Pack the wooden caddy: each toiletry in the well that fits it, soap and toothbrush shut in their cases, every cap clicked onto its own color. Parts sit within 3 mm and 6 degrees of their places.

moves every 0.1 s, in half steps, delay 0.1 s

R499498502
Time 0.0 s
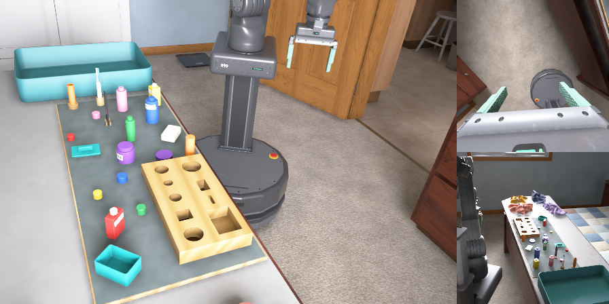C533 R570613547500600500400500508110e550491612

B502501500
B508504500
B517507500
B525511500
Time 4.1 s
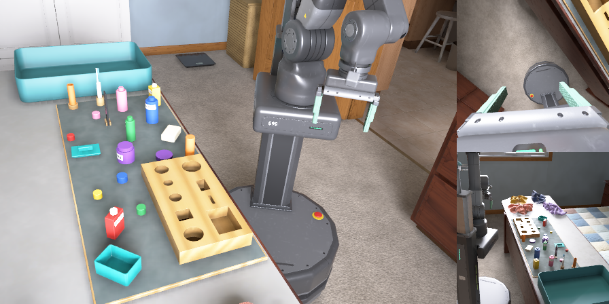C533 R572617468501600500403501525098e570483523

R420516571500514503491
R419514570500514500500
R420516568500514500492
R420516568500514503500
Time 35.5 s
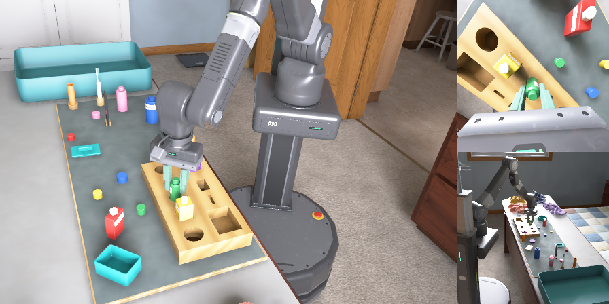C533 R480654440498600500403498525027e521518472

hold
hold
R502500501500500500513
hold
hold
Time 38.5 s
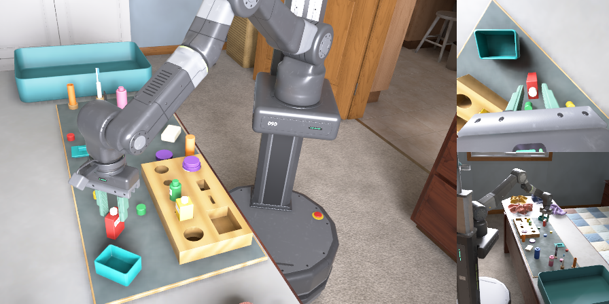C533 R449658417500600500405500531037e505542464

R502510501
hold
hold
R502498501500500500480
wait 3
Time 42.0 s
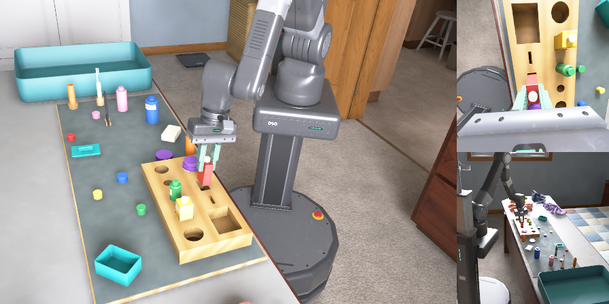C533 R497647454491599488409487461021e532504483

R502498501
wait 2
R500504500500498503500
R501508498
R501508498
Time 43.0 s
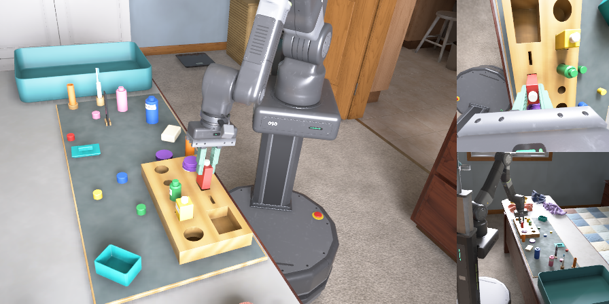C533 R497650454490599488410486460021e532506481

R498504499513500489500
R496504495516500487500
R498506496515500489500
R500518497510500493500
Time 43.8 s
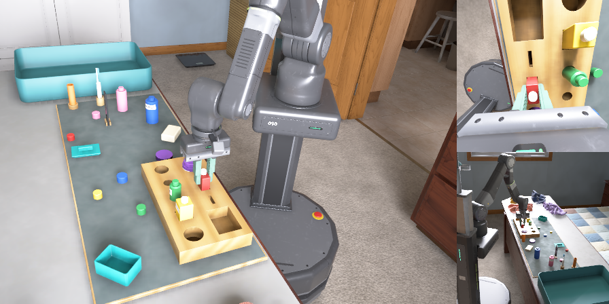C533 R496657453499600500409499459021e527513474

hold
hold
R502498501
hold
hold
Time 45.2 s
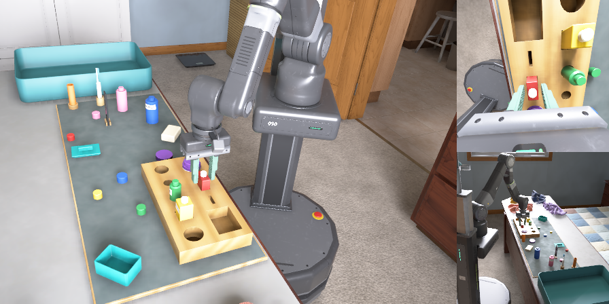C533 R495652454499600500409499459034e528510478

R467458570500510500500
R457472588500514500500
R453484597501518498507
R452490598501522498500
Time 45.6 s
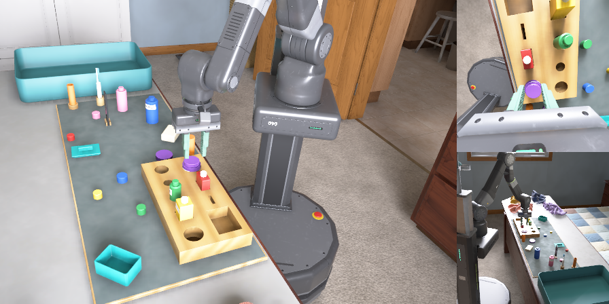C533 R486645472500600500405500469034e523503491

R454490600500522500514
R453490601500522500500
R451490600502524501521
R452492598502524501500
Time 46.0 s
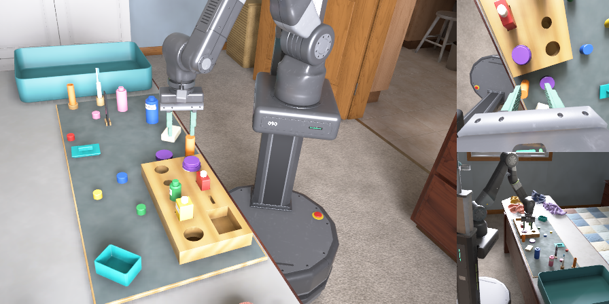C533 R475643493500600499401500486055e514501503

R454492600502524501500
R452490598502524501500
R452490598502524501500
R452490598502522501500
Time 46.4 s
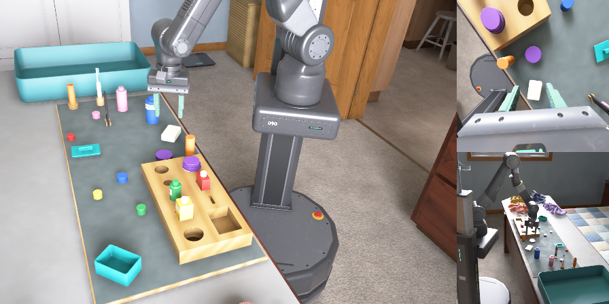C533 R465642515500600499400500505055e507501516

R452492598502522501503
R450492597500522500500
R454494592500520500500
R460498580502514501500
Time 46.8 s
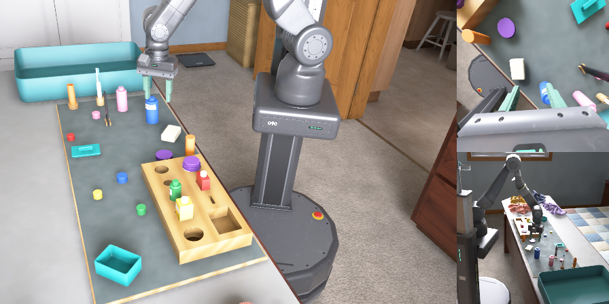C533 R454640536500600499402501521055e501502529

R472502561502510501503
R482506539
R491508520
R494506508
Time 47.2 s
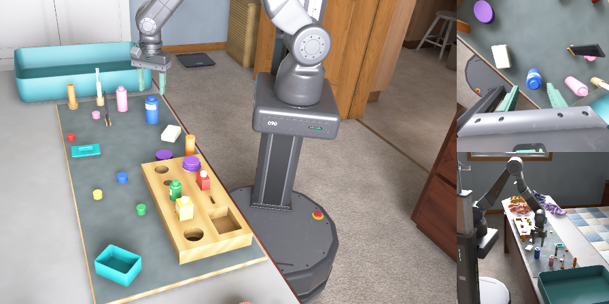C533 R450641546500600499403500525058e498504534

R499504502
hold
hold
hold
hold
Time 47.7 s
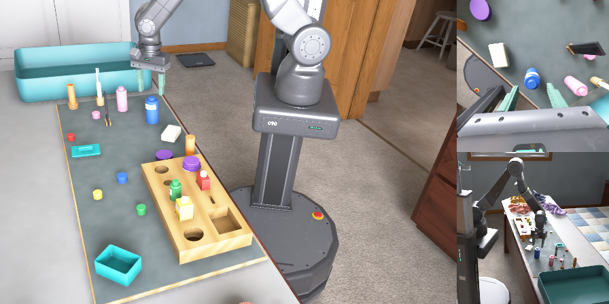C533 R449642546500600500403500525058e497505535

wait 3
R501500498
hold
hold
R501512498
R501528498
R503542500
R503546500
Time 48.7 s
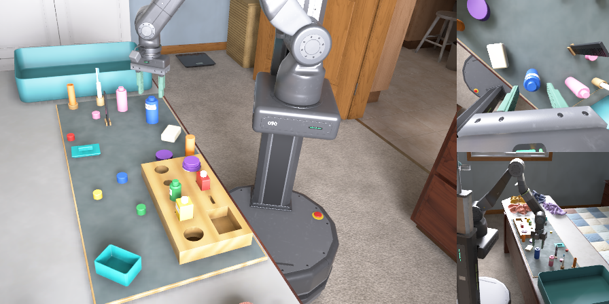C533 R449646546500600500403500525058e493508534

R503538500
R501526498
R501512498
hold
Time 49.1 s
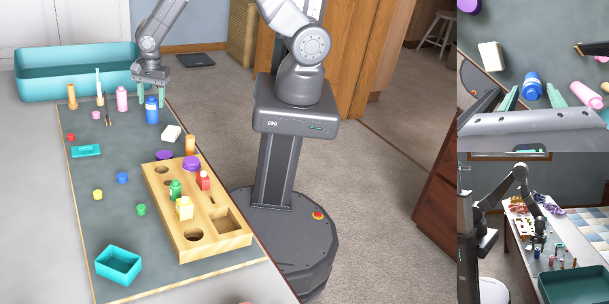C533 R449654546500600500403500525058e488512534

hold
R503498500500500500478
hold
hold
hold
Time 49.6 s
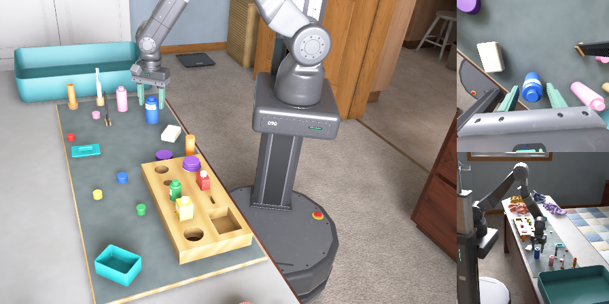C533 R449654546500600500403500525048e488512534

hold
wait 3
R504478491
R509456477
R518446451
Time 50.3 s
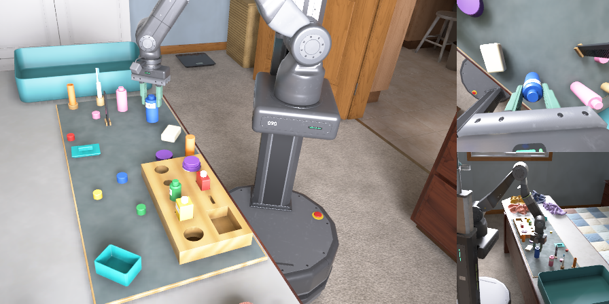C533 R450650544500600500403500525039e492509533

R525448427
R529456410
R533462406
R534466404
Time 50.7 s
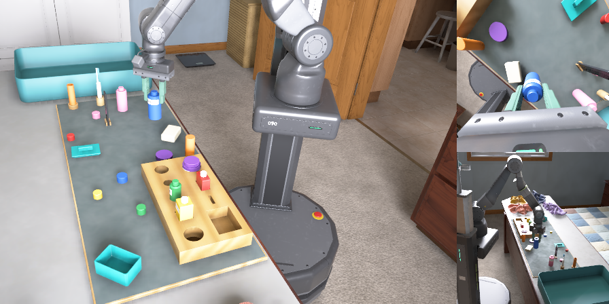C533 R456640526500600500403500525039e503502523

R534466404
R534468404
R533468406
R533466406
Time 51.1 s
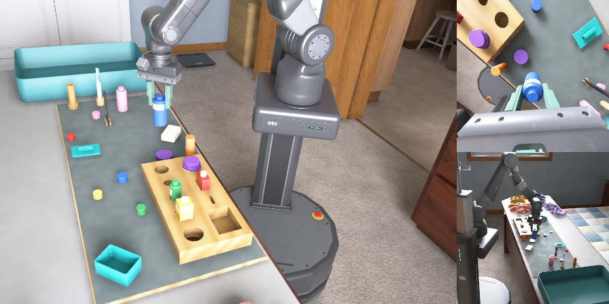C533 R463633505500600500403500525039e514497514

R534466404
R534466404497500500500
R531466404496500499500
R533468406496500499500
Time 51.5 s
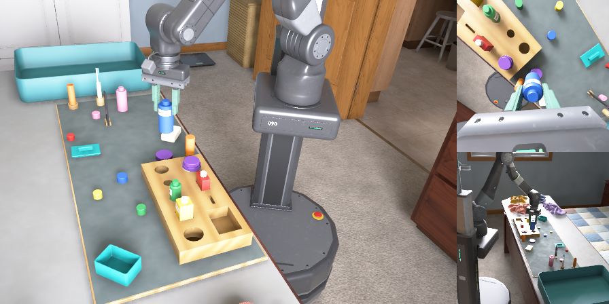C533 R470626484500600499403500525039e523495508

R533468406494500501500
R534466404
R531466404496500502500
R531466404
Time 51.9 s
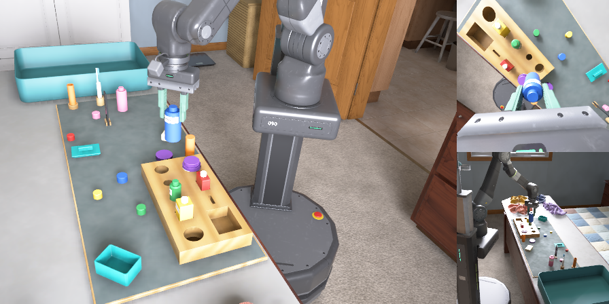C533 R477619462499600496403500525039e531494502

R533466406496500499500
R533466406496500499500
R533466406494500501500
R534466404
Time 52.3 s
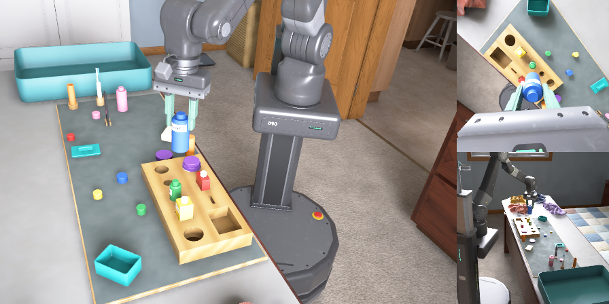C533 R484612441498600494403500525039e536495496

R534468407494500501500
R533476406
R532488407
R528524419497500500500
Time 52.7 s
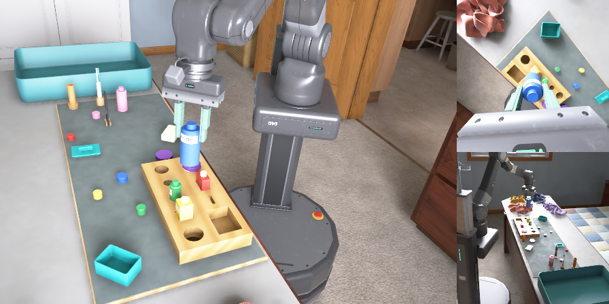C533 R491607420498600492403500525039e539499488

R523560440494500501500
R513586468
R504598491
R500602500497500500500
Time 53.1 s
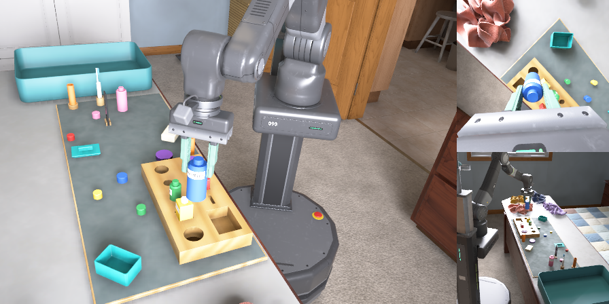C533 R494624411498599490403500525039e537508476

R500596503
R502574504
R502548501
R502522501
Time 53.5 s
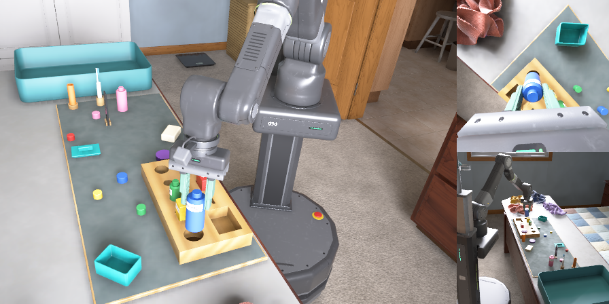C533 R494641411497599489403500525039e534516468

hold
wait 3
R500498503
R502496504
R502496504
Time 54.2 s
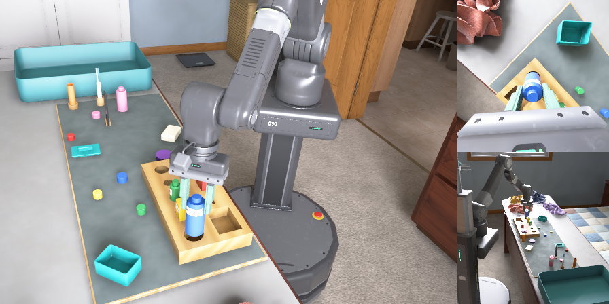C533 R494642411497599489403500525039e534516468

hold
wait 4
R500504500500500503500
R500510500
R500510500
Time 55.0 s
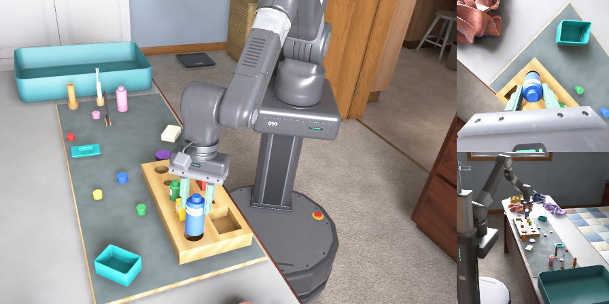C533 R494643411496599489403499525039e534517467

R502508501
R502504504
hold
R502500501506500499500
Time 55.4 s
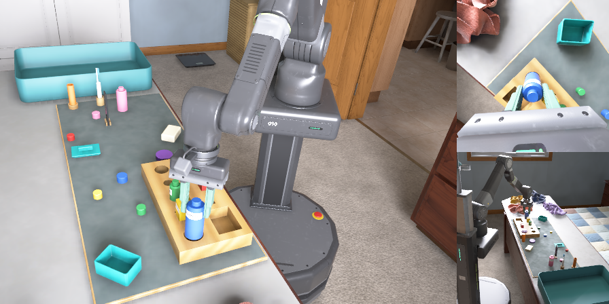C533 R494645411496599489403499525039e534517467

R500502497511500498500
R499504494514500498500
R499504494512500496500
R500516497507500497500
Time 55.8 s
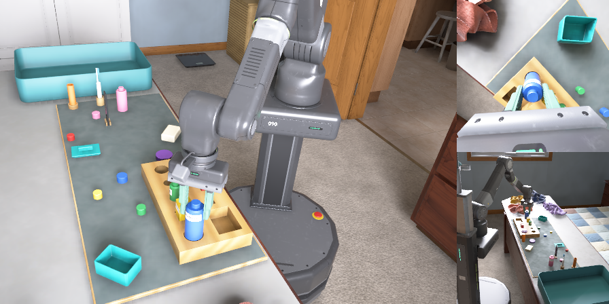C533 R493646410498600498403499525039e533521464

R500528500503500500500
R502528501
R502520501
R502510501
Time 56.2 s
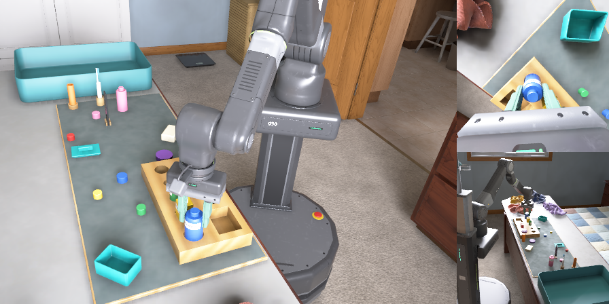C533 R493651410499600500403499525039e532525461

hold
hold
R502500501500500500514
hold
hold
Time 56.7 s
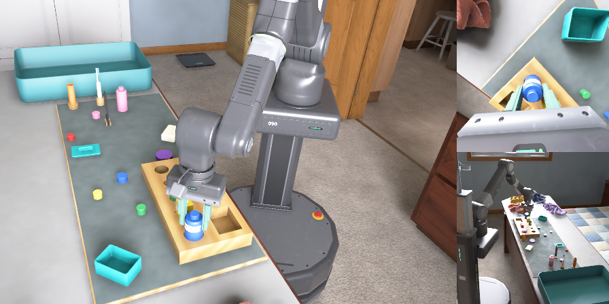C533 R493652410499600500403499525043e532526460

hold
hold
hold
R502488501
R502470501
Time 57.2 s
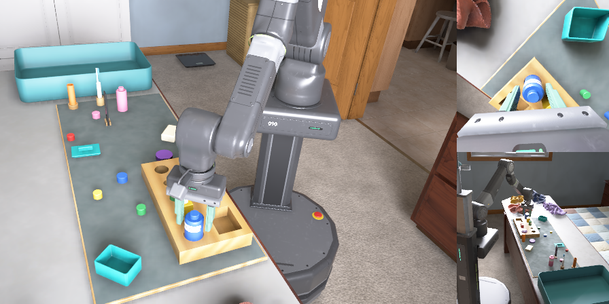C533 R493652410499600500403499525053e532525461

R494448498
R480430491500502500500
R457444477498506499518
R434484465500508497500
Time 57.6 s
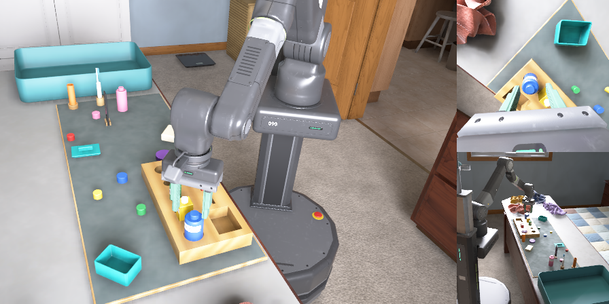C533 R488640407499600499404499527053e531521464

R420518458501508498540
R418534456500510500540
R421538459500510500537
R423540460500510500500
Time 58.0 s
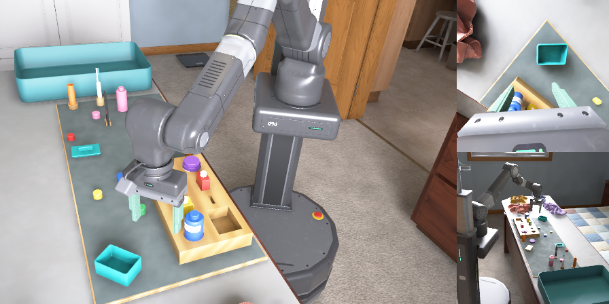C533 R471646397500600500406500534093e520537458

R431538463499508502500
R448532473499506502500
R466524483499504502500
R481518492
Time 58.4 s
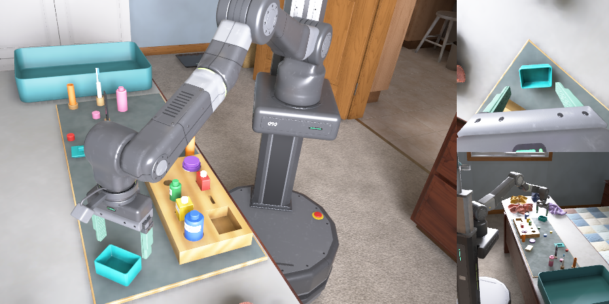C533 R458653391500600501408500538094e513553453

R493512495
R498506499
R500502500
hold
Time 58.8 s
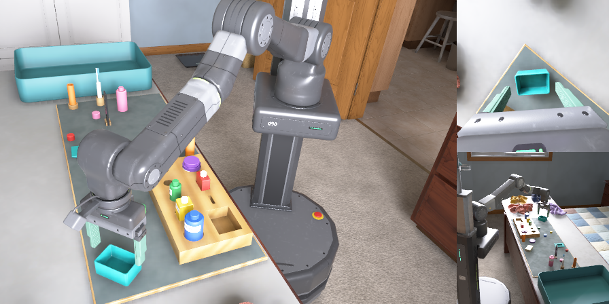C533 R457656390500600500408500538094e512556453

R502498501
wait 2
R502508501500502500500
R502518501
R502520501500502500500
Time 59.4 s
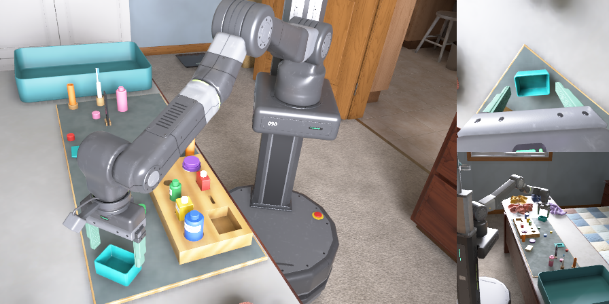C533 R457658390500600500408500539094e512558452

R502516501
R502508501
hold
hold
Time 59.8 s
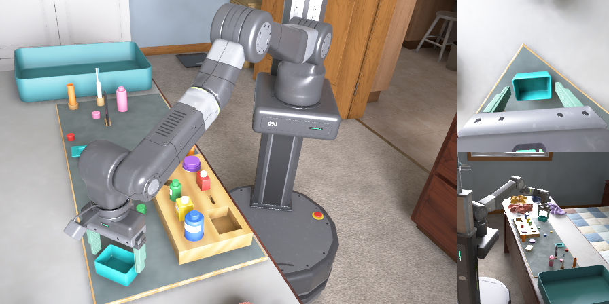C533 R457660390500600500408500540094e512560452

R502498501500500500478
hold
hold
hold
hold
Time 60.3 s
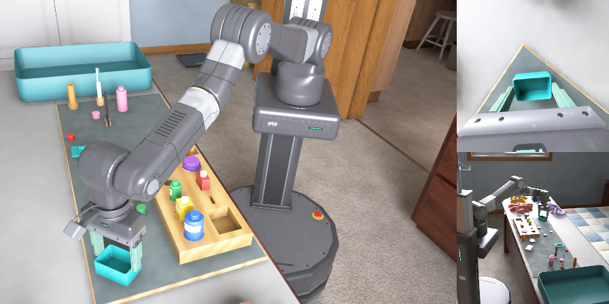C533 R457660390500600501408500540077e512560452

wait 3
R502472501499502502500
R503442502499506502500
R507414505500512500500
R513400509501520498500
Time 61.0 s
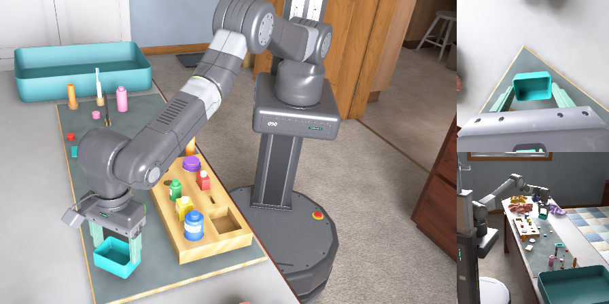C533 R457650390500600500410500544077e513552454

R532402520500524500500
R554418534500526500500
R575444546499528502500
R589472554500530503500
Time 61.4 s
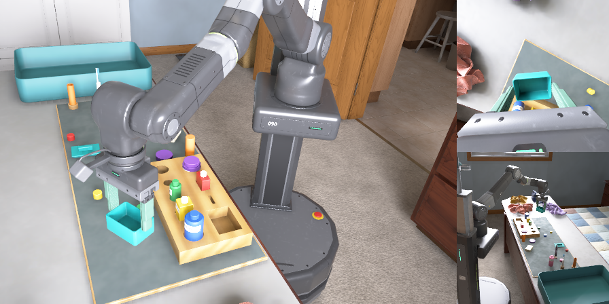C533 R468633397499600499421500561077e521532461

R594488557502530504500
R593494559502528504500
R595496560500528503500
R596498558500528503500
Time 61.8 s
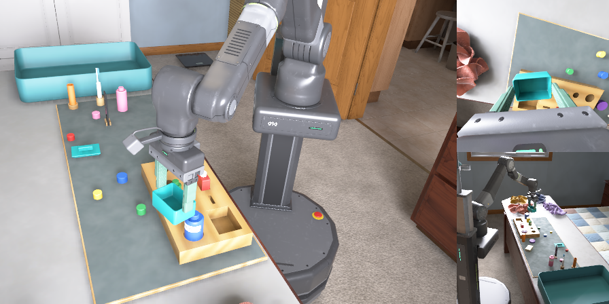C533 R485631408496600500434497575077e530519467

R593506556500528503500
R587522554499526504500
R572550544499524502500
R551572532499522502500
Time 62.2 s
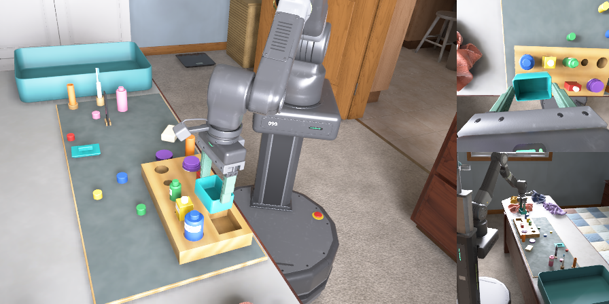C533 R506637420494600501453496588077e543509472

R527570517500516500500
R511550508
R502524504500502500500
R500506503
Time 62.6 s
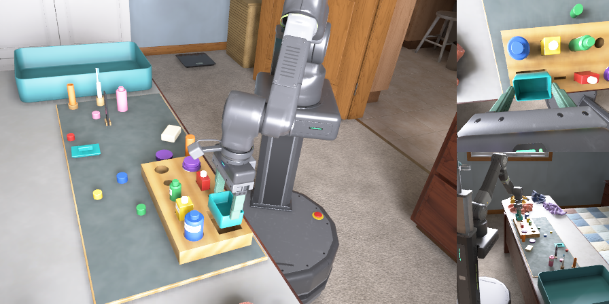C533 R510648422494600502460496591077e543514466

hold
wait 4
R500504500
R498510499
R497510500
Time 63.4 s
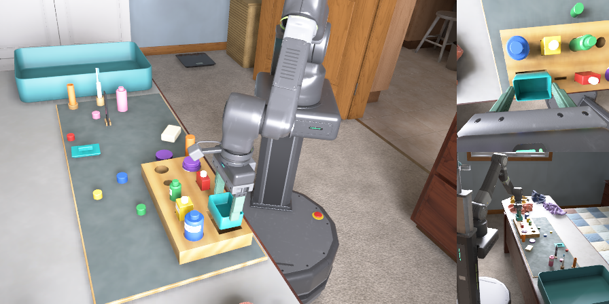C533 R510649422494600502460496591077e543515466

R499508502
R503504500
R506500499498500499500
R503502500498500496500
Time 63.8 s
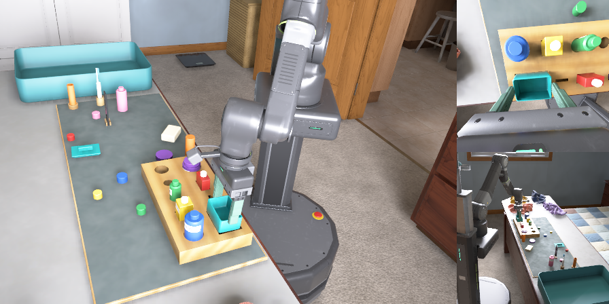C533 R510651422494600501460496591077e543516465

R499504502497500493500
R499504502499500492500
R499504502499500492500
hold
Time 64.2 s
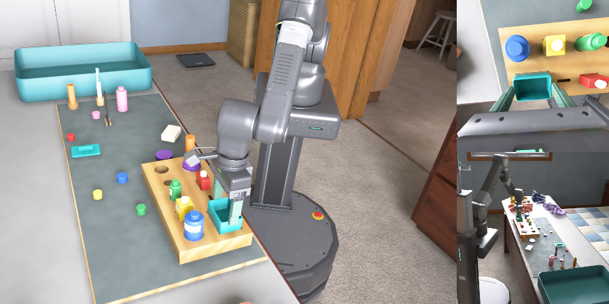C533 R510652422499600500460499592077e540517465

hold
hold
R500514503
R500528503
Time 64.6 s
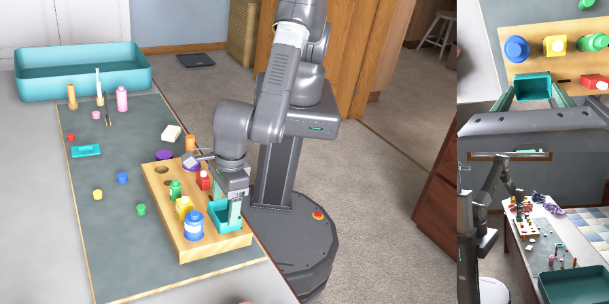C533 R509654422500600500460500591077e540518464

R502528501
R502520501
hold
hold
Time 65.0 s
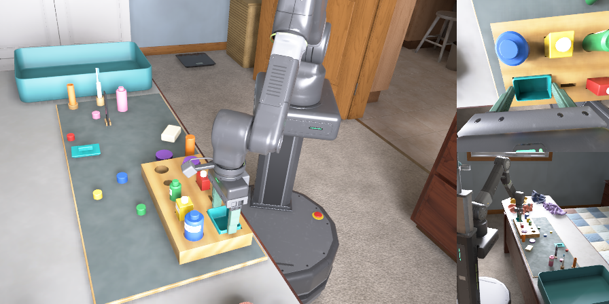C533 R509659422500600500460500592077e539521462

hold
R502500501500500500513
hold
hold
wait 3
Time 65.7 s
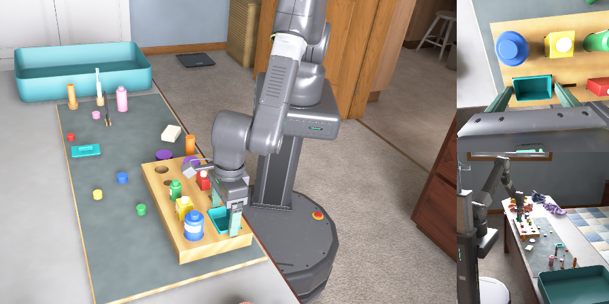C533 R509659422500600500460500592090e539521461

R499486502
R498468503
R491448516
R481434538500502500500
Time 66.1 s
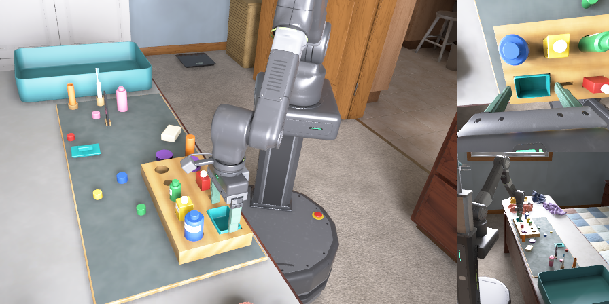C533 R509653423500600500460500591090e539517465

R465438559
R453458577500502500500
R446480587500504500497
R446492589
